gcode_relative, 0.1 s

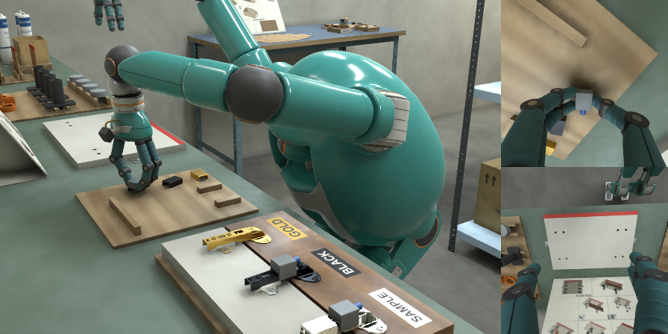R 422 -439 291, 0 0 -100, 0 100 0, 126, tips 0 -75 146, 12 74 147, -12 74 147. L 527 -8 24, 0 0 -100, 49 -87 0, 19, tips 0 18 145, 12 -19 146, -12 -19 146. Base. Camera 867 1034 447, -47 -81 -35, -86 51 -2

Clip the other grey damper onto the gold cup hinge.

T2 G91 G1 X0.0 Y2.6 Z11.4 A0.0 B0.0 C0.0 S4.1
T2 M100 (index) 0.0 1.2 -0.4
T2 M100 (middle) 0.0 1.2 -0.5
